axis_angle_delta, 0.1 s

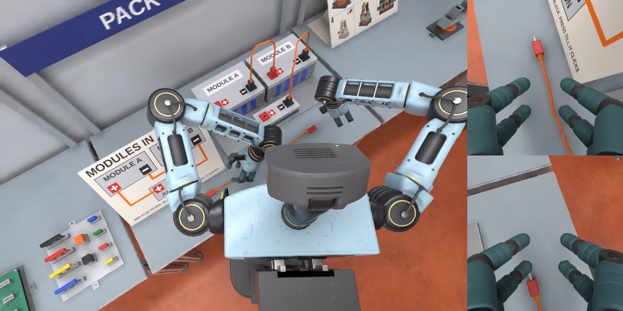R 462 -255 136, 11 -48 -87, -97 -24 1, 33, tips 19 -24 131, 19 25 131, -19 24 131, -19 -24 131. L 257 141 118, -14 50 -86, 96 27 0, 33, tips 19 24 131, 19 -24 131, -19 -25 132, -19 25 131. Base. Camera -47 106 1012, 38 4 -92, -2 -100 -6

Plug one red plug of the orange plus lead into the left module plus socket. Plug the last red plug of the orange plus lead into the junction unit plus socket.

right position: 0.3 6.1 -2.3; rotation: -0.74 -0.26 0.62 17.0; gripper: 3.3; thumb: 0.0 0.0 0.0; index: 0.0 0.0 0.0; middle: 0.0 -0.1 0.0; ring: 0.0 0.0 0.0
left position: -2.8 6.6 -1.2; rotation: 0.75 0.28 0.60 18.3; index: 0.0 0.0 0.0; middle: 0.0 0.0 0.0; ring: 0.0 0.0 0.0
base: 0.0 0.0 0.0
